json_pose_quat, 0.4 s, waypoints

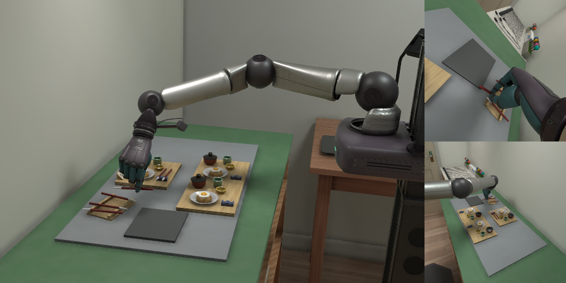R 683 222 73, 11 0 -99, -5 100 -1, 0, tips 15 38 124, 16 54 126, 7 44 66, -9 40 59, -21 40 53. Base. Camera 211 1467 689, 20 -92 -34, -98 -22 3
{"arm": {"position": [0.683, 0.222, 0.073], "rotation": [0.056, -0.026, 0.998, -0.004], "gripper": 0.000, "thumb": [0.015, 0.038, 0.124], "index": [0.016, 0.054, 0.126], "middle": [0.007, 0.044, 0.066], "ring": [-0.009, 0.040, 0.059], "little": [-0.021, 0.040, 0.053]}, "base": [0.000, 0.000, 0.000]}

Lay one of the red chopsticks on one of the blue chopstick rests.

{"arm": {"position": [0.587, 0.183, 0.075], "rotation": [0.040, -0.327, 0.944, 0.028], "thumb": [0.016, 0.046, 0.122], "index": [0.017, 0.047, 0.123], "middle": [0.007, 0.045, 0.064], "ring": [-0.010, 0.042, 0.057], "little": [-0.021, 0.041, 0.052]}}
